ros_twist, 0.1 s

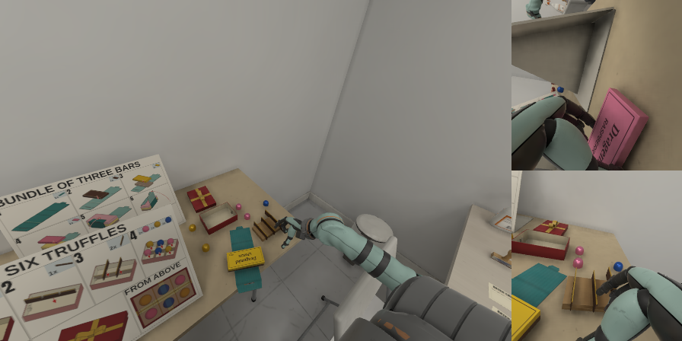R 370 -351 67, 18 47 -86, 94 -35 1, 47, tips 12 -2 105, 13 80 106, 5 36 62. L 525 461 15, 44 -5 -90, 11 99 0, 36, tips 12 -6 104, 12 -71 105, 5 -37 58. Base. Camera 118 -49 617, 67 -47 -58, -54 -84 5

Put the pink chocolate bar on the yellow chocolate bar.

right_twist: {linear: {x: 0.000, y: 0.000, z: 0.000}, angular: {x: 0.00, y: 0.00, z: 0.00}}
right_gripper: {position: 0.047}
right_thumb: {thumb_x: 0.000, thumb_y: 0.000, thumb_z: 0.000}
right_index: {index_x: 0.000, index_y: 0.000, index_z: 0.000}
right_middle: {middle_x: 0.000, middle_y: 0.000, middle_z: 0.000}
left_twist: {linear: {x: -0.011, y: 0.002, z: 0.145}, angular: {x: 0.00, y: 0.00, z: 0.00}}
left_gripper: {position: 0.021}
left_thumb: {thumb_x: 0.000, thumb_y: 0.000, thumb_z: 0.000}
left_index: {index_x: 0.000, index_y: 0.000, index_z: 0.000}
left_middle: {middle_x: 0.000, middle_y: 0.000, middle_z: 0.000}
cmd_vel: {linear: {x: 0.000, y: 0.000}, angular: {z: 0.00}}
